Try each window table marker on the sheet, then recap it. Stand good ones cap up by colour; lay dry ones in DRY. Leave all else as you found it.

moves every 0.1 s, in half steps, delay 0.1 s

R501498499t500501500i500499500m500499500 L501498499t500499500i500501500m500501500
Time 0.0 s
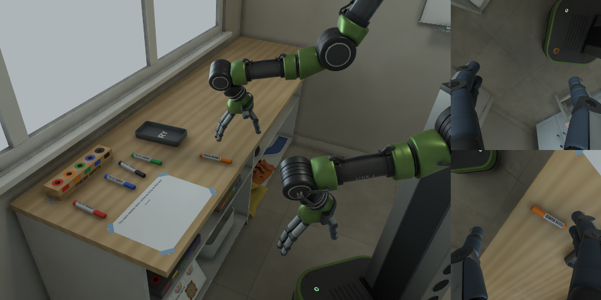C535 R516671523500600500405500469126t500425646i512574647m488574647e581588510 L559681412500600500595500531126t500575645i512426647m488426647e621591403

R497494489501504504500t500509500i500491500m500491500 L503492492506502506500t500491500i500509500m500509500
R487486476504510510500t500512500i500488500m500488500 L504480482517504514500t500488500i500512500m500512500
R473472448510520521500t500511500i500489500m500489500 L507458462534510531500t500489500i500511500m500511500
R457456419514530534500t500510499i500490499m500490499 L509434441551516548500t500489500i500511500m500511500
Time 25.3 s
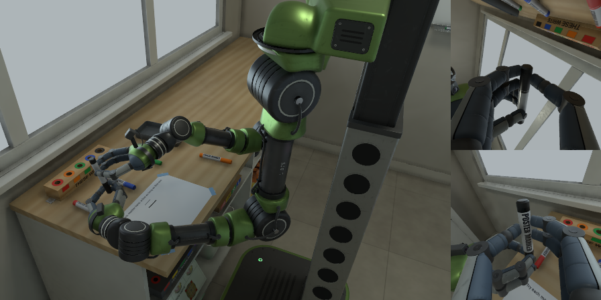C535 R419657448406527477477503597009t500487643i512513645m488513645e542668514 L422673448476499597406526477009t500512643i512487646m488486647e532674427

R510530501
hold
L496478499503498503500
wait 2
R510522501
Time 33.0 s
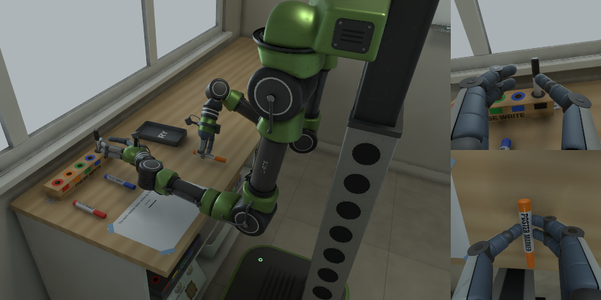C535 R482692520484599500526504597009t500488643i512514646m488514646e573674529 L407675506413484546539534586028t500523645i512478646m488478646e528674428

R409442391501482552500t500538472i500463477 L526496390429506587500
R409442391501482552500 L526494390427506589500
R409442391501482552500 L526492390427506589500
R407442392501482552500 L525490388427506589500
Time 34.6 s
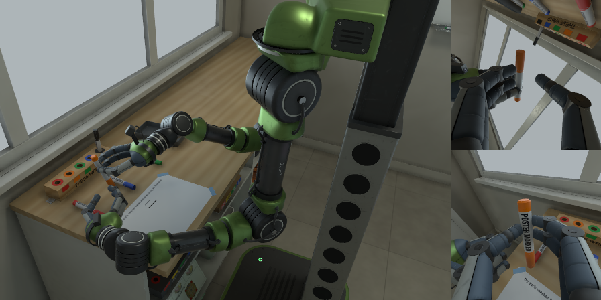C535 R419655449407528478477501597009t500488643i512514646m488514646e541667513 L423670436477500597407528478028t500523646i512478646m488478646e529674426

hold
L500498506
L499498513
L494498525
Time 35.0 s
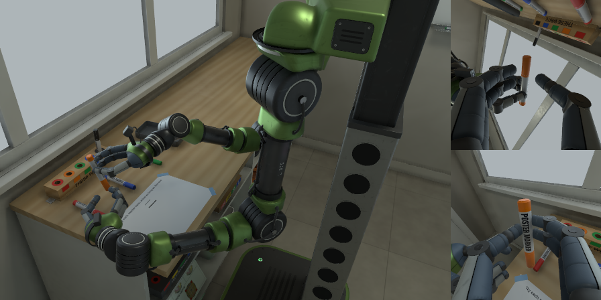C535 R418654448406526477476501597009t500488643i512514646m488514646e541667513 L424670436477500597406526477028t500523646i512478646m488478646e529674426

L493498538
L493498544
L494500542
R503498500 L497500531
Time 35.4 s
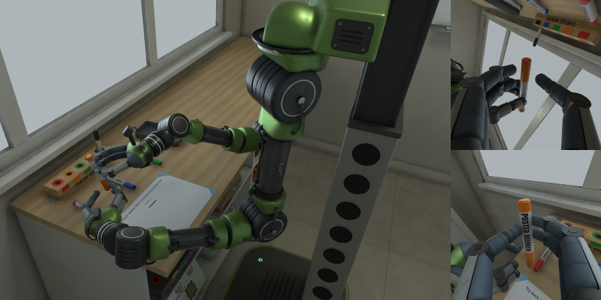C535 R418654448406526477476501597009t500488643i512514646m488514646e541667513 L422670443477500597406526478028t500523646i512478646m488478646e530674426

Rt500537474i500462476 L498498518
L500498508
hold
hold
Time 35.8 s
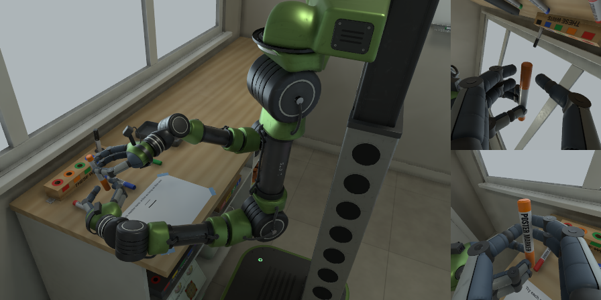C535 R418654448406526477476501597009t500488643i512514646m488514646e541667513 L421670446477500597406526477028t500523646i512478646m488478646e531674427

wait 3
R503496503 L503498503
hold
hold
R504498501 L504498501
hold
hold
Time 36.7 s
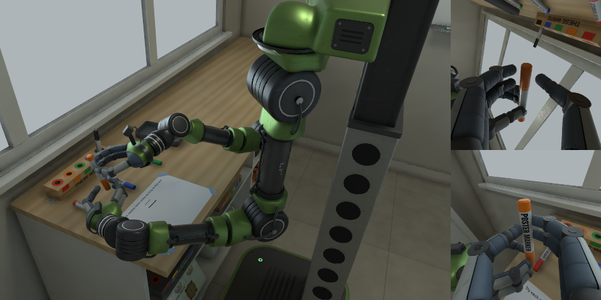C535 R418654448406526477476501597009t500488643i512514646m488514646e541667513 L421670446477500597406526477028t500523646i512478646m488478646e531674427

L501498504
L501498507t500496500i500503500m500504500
Rt500537475m500463476 L499500510t500495500i500504500
L500500511t500495500i500504500m500504500
Lt500495500i500504500m500505500
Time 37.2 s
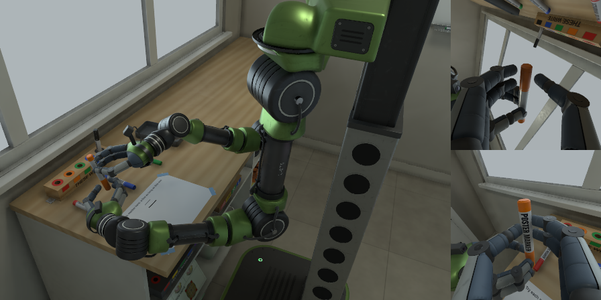C535 R418654448406526477476501597009t500488644i512514646m488514646e541667513 L421670447477500597406526478022t500519646i512481646m488481646e531674427

Lt500495500i500504500
Lt500495500i500504500m500505500
Lt500499500i500504500m500505500
Lt500491496i500506498m500507498
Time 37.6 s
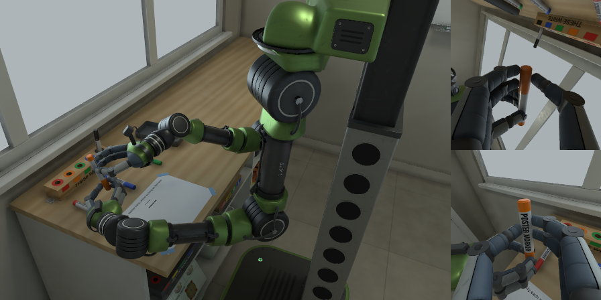C535 R418654448406526477476501597009t500488644i512514646m488514646e541667513 L421671448477500597406526478014t500515646i512484647m488484647e531674427

R501494501 Lt500474485i500519491m500520490
R499486501 Lt500460472i500531483m500531482
R497476500 Lt500459468i500534480m500535479
R494464500 Lt500460470m500535479
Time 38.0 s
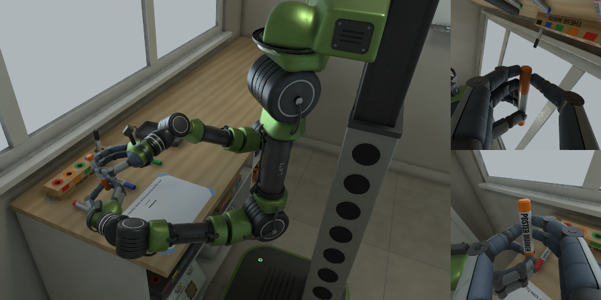C535 R418654448406527477476501597009t500488644i512514646m488514646e540667513 L421670448477500597406526477010t500512644i512485646m488486646e531674427

R490452499 Lt500461471i500535480
R490450499 Li500535479
R490456499
R494466500
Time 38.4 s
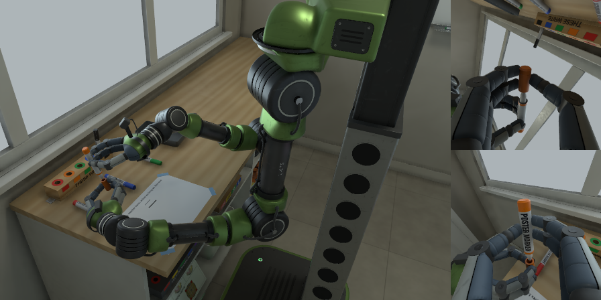C535 R416646448406526477476501597009t500488644i512514646m488514646e536665511 L421671448477500597406526478009t500512643i512485646m488486646e531674427

R497478500
hold
hold
hold
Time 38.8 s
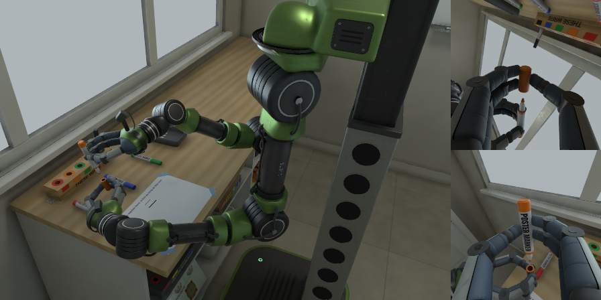C535 R415643448406526477476501597009t500488644i512514646m488514646e535664510 L421671448477500597406526478009t500512643i512485646m488486646e531674427

R514498506
R528498511t500537476i500462475m500463476
R554500520
R576502529
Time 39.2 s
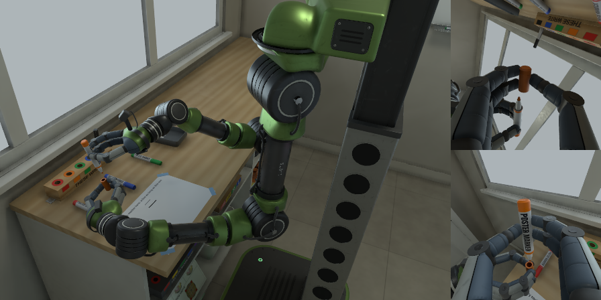C535 R419643449406526477476501597009t500488644i512514646m488514646e538666512 L421671448477500597406526478009t500512643i512485646m488486646e531674427

R597514539 Lt500462472m500536478
R607526543
R606552542
R595578536
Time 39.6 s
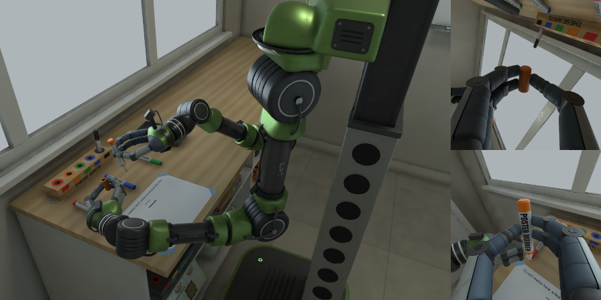C535 R437647456406526477476501597009t500487644i512514646m488514646e554672519 L421670448477500597406526478009t500512643i512485646m488486646e531674427

R569610527
R547632519
R524642510
R513640504
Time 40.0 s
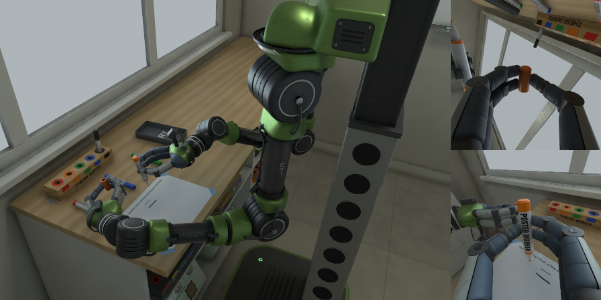C535 R446669460406526477476501597009t500487644i512514646m488514646e570674526 L421670448477500597406526478009t500512643i512485646m488486646e531674427

R506616503
R503588503
R503552503
R504526504 Lt500462473m500536477
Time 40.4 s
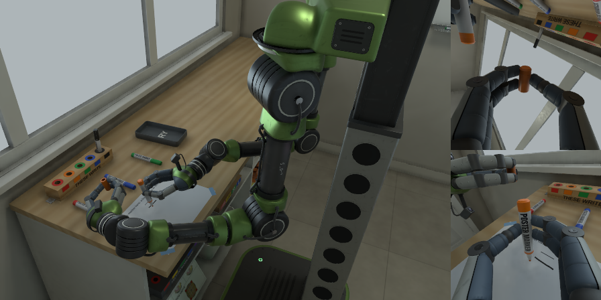C535 R446686460406526477477501597009t500487644i512514646m488514646e572674528 L421671448477500597406526477009t500512643i512485646m488486646e531674427

R507510510
R510502516
R514502523
R515502527
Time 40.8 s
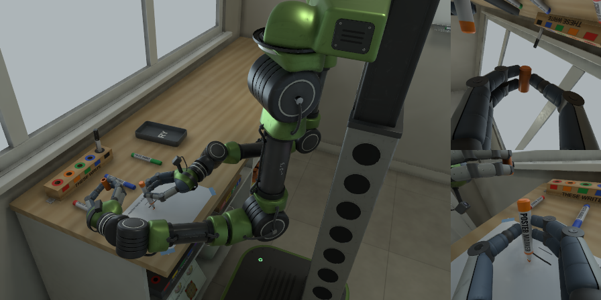C535 R448687462406526477476501597009t500487644i512514646m488513646e574674529 L421671448477500597406526478009t500512643i512485646m488486646e531674427

R517502531
R517502531
R514502528 Lt500463474i500536478
R511502523
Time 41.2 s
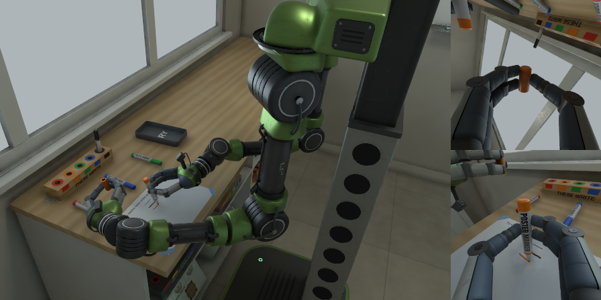C535 R450687467406526477477501597009t500487644i512513646m488513646e578674530 L421671448477500597406526478009t500512643i512485646m488486646e531674427

R508502514
hold
hold
hold
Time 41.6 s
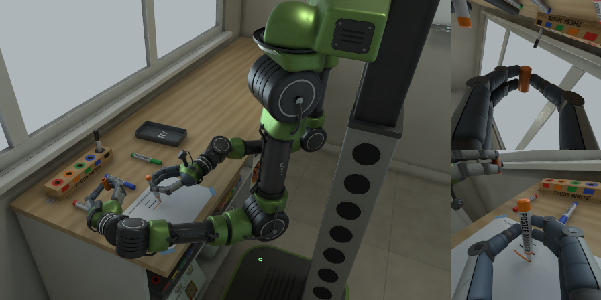C535 R451687469406526477476501597009t500487644i512513646m488513646e579674531 L421671448477500597406526478009t500512643i512485646m488486646e531674427

R501492501
R501476501
R501442501
R503408500
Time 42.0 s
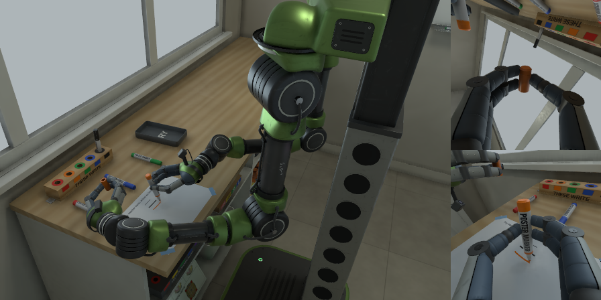C535 R450684469406526477476501597009t500487644i512513646m488513646e579674530 L421671448477500597406526478009t500512643i512485646m488486646e531674427

R500376497501500501500
R494360494
R477356486500500503500
R461368474
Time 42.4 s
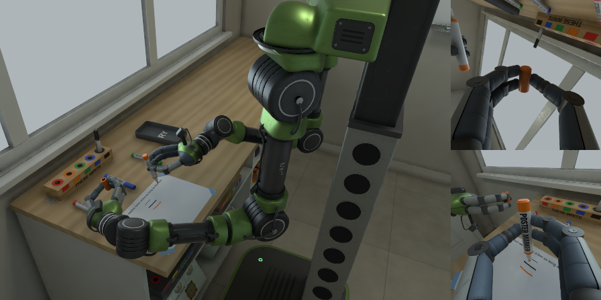C535 R449661468406526477476500597009t500487644i512513646m488513646e573674528 L421670448477500597406526478009t500512643i512485646m488486646e531674427

R439394462
R427420452
R418448446
R415466446
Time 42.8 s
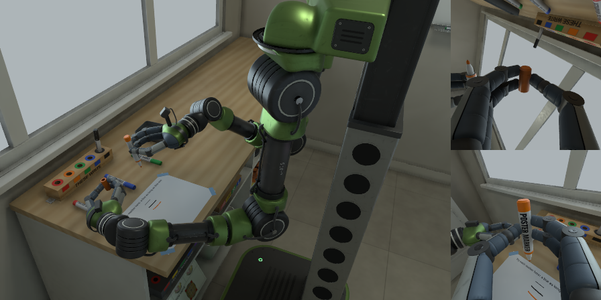C535 R437645460406525477476500597009t500487644i512513646m488513646e555672520 L421671448477500597406526477009t500512643i512485646m488486646e531674427

R421480449 Lt500463475i500536477m500537476
R428488453
R437494459
R445498464
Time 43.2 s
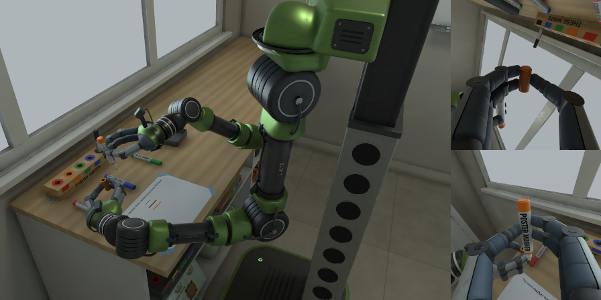C535 R421643450406525477476500597009t500487644i512513646m488513646e541667514 L421671448477500597406526477009t500512644i512486646m488486646e531674427

R459506473
R475512483
R489514491
R500512497
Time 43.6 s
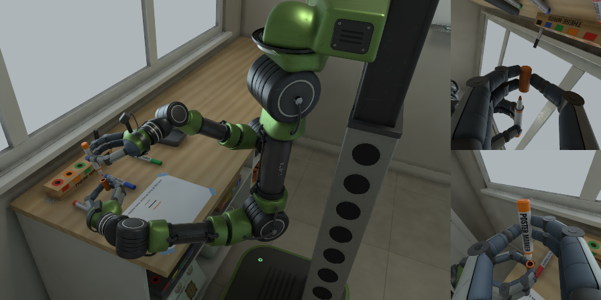C535 R417645447406525477476500597009t500487644i512513646m488513646e537665511 L421671448477500597406526477009t500512644i512486646m488486646e531674427

hold
hold
hold
R501500501
R501502501
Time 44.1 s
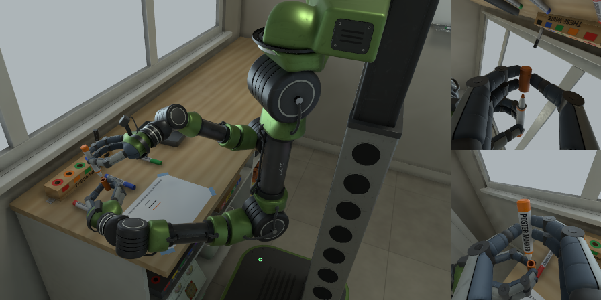C535 R417646447406525477476500597009t500487644i512513646m488513646e537665511 L421671448477500597406526478009t500512644i512486646m488486646e531674427

R503506503
R504510504
R507518504
R510526504
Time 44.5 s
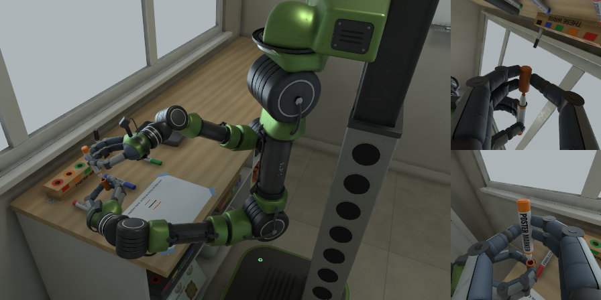C535 R417648447406525477476500597009t500487644i512513646m488513646e538665512 L421671448477500597406526478009t500512644i512486646m488486646e531674427

R513532504501500499500
R513534504
R511532503 L501498501501498501500
R511532503500500497500 Lt500463476
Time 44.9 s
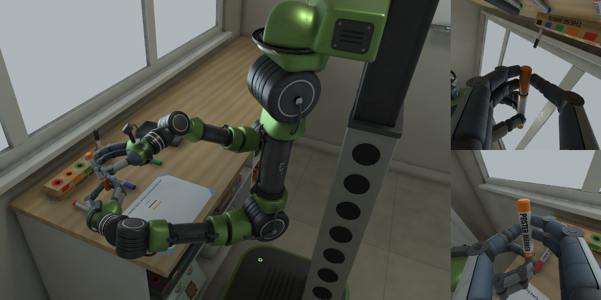C535 R419654448406526477476500597009t500487644i512513646m488513646e541667513 L421671448476500597406526477009t500512644i512486646m488486646e531674427

R511530503 L503498500504498501500
R513534501501500496500
R513538501503500494500 L500490500506500503500
R513538501
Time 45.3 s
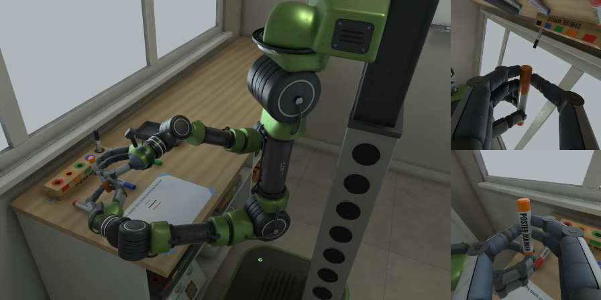C535 R419656448406526477477500597009t500487644i512513646m488513646e542667513 L421672448476499597406526477009t500513644i512486645m488486646e532674427

R511536503501500493500t500541468i500465479m500466480 L497484500504498501500t500460469i500533481m500534480
R511532503
hold
L500488500501500501500t500462471i500535479m500535479
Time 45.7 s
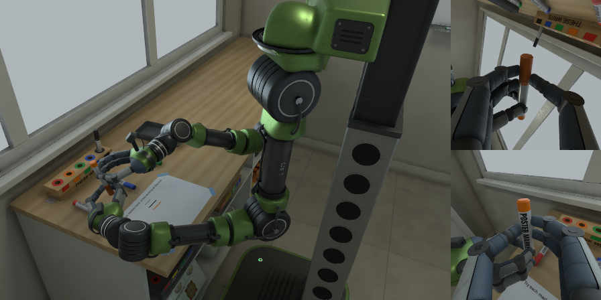C535 R420659449406528478477500597009t500488644i512514646m488514646e543668514 L421672448475497597406526477009t500511643i512485646m488485646e533674427

Rt500539470m500465479
Lt500463473m500536478
hold
hold
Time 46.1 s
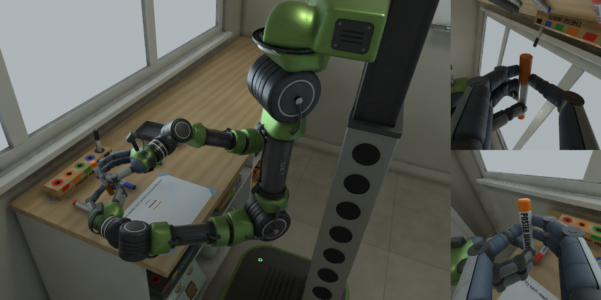C535 R420660448407528478477500597009t500488643i512514646m488514646e543668514 L421672448476497597406526477008t500510642i512485646m488485646e532674427

R506508500
R506506500501498499500 L500488500500500500500
R503500500501498501500 L500488500497502500500
R501494501500498503500t500531480i500471485m500471485
R500492500499500504500t500511495i500489496m500489496 L500490500496502501500t500464474i500536477m500537477
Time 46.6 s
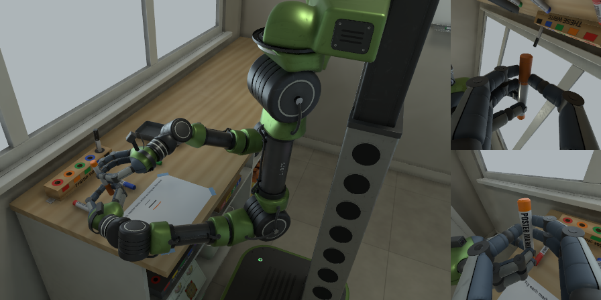C535 R420659448406527477476500597009t500488643i512514646m488514646e543668514 L421671448476498597406526477008t500510642i512485646m488485646e532674427

R501492499t500499500i500501500m500501500
R504494499t500498500i500502500m500502500 L501496501497500500500
R508494503t500497500i500503500m500503500 L500498503500500497500
R520494511500500497500t500497500i500503500m500503500 L496498507507500490500
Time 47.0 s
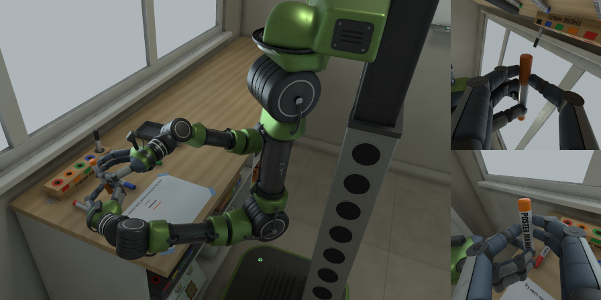C535 R420658448406526477476500597015t500485644i512517647m488517647e543668514 L421670448476500597406526477008t500510642i512485646m488485646e531674427

R532492524499502493500t500493501i500506500m500506500 L489500514517498477500
R537498551499510479500t500493501i500507499m500506499 L477500528534496458500
R534508582497516463500t500494501i500504499m500503499 L464498541550494439500
R522522613495522446500i500501500m500501500 L454496551561494425500
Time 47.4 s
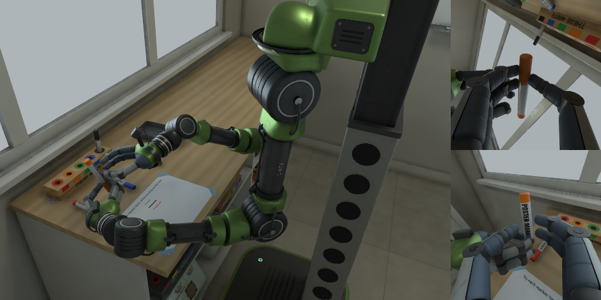C535 R425658454408533480479502598027t500479645i512523646m488523647e547670517 L418670451474490596412544481009t500511642i512485646m488485646e529674426

R511536633495528435500 L447496555567494417500t500464475i500537477
R505544644493530428500 L446498556570494414500
R504550646495530426500 L446496556570492411500
R504556643495530426500 L449494556570492411500
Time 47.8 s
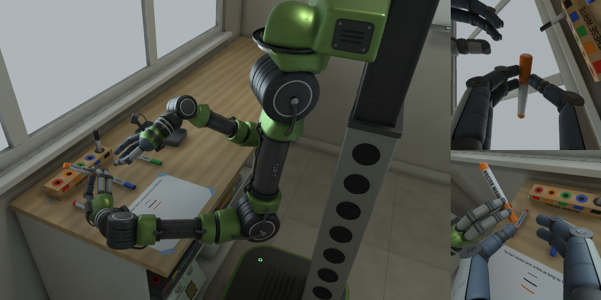C535 R427665477425566491497510599029t500477645i512523647m488523647e542668521 L408669460460468586446584506009t500511642i512485646m488485646e524674426

R504562640496530428500 L450494558570492411500
R502568639495530429500 L450494558573492411500
R502574636495528432500 L447492558573492411500
R501576632495528435500 L447492558573494411500
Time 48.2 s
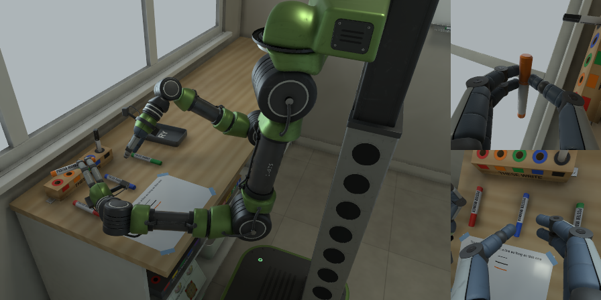C535 R427678502459591499520510598029t500477645i512523647m488523647e530664526 L398668470437462567493589544009t500511642i512485646m488485646e520674427

R501574623496526439500 L447490558571494413500
R501562600497520449500 L449490556571494413500
R502546574497514463500 L449488556571492413500t500465476i500537476
R503526542499508479500 L452490553567494417500
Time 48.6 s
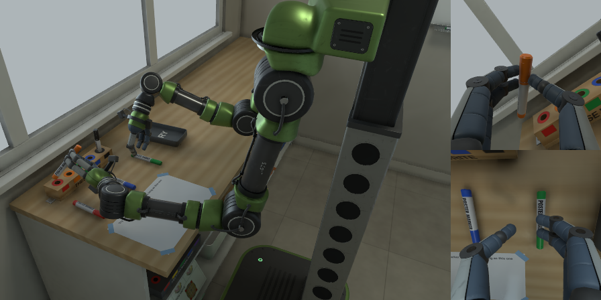C535 R428691522494600500536502593029t500477645i512523647m488523647e520657533 L387667479417475550531555578009t500511642i512485646m488485646e514673429

L455490548561494425500
L467492535547496442500
L479494524531498461500
R503498500 L490496513517498480500
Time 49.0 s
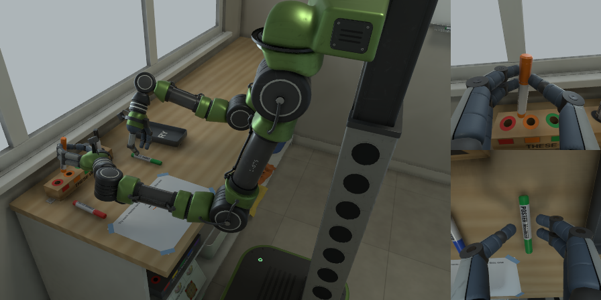C535 R428693526500600500538500592029t500477645i512523647m488523647e519656534 L380666487409497542541509591009t500511642i512485646m488485646e507671431

hold
L501498501501500499500
hold
hold
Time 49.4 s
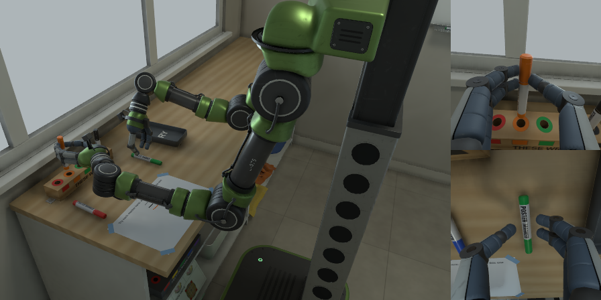C535 R428693526500600500538500592029t500477645i512523647m488523647e519656534 L378666488409500541541502591009t500511642i512485646m488485646e507671432

L501498499500500500500
Lt500465478m500537476
hold
R501500499
Lt500464476
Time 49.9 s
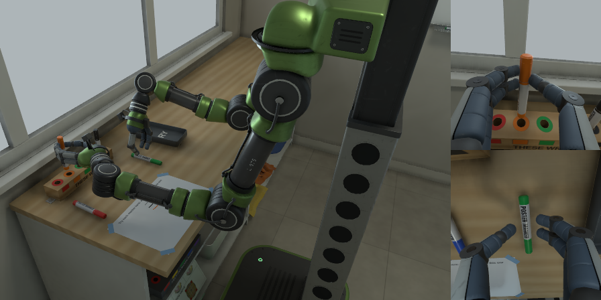C535 R428693526500600500538500592029t500477645i512523647m488523647e519656534 L378666488409500541541502591009t500512643i512486646m488486646e507671432

hold
hold
R501508501 L503500500
R501520501 L503504500500500497500
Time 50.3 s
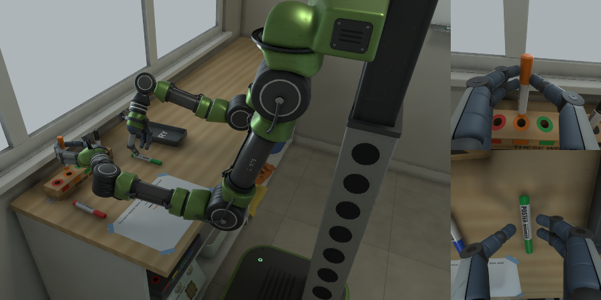C535 R428693526500600500538500592029t500477645i512523647m488523647e519656534 L378666488409500541541502591009t500512644i512486646m488486646e507671432

R501532501 L503512500499500496500
R500538500 L504518501499500493500
R501534501 L504522501
R503526500t500503501i500496500m500495500 L503522500
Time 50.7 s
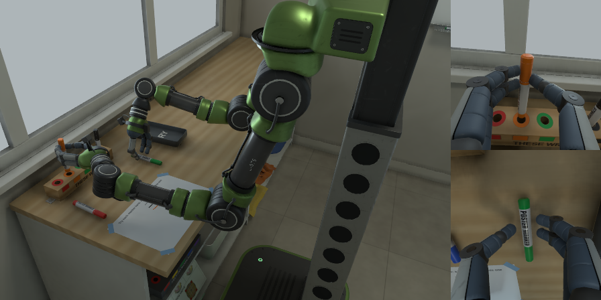C535 R428700526500600500538500592029t500477645i512523647m488523647e519657534 L379669488409504541541501591009t500512644i512486646m488486646e507671432

R503514500t500504501i500495500 L503518500
Rt500504500i500495500m500495500 L503510500
Rt500505500i500495500m500495500 L503504500
Rt500506500i500495500m500495500
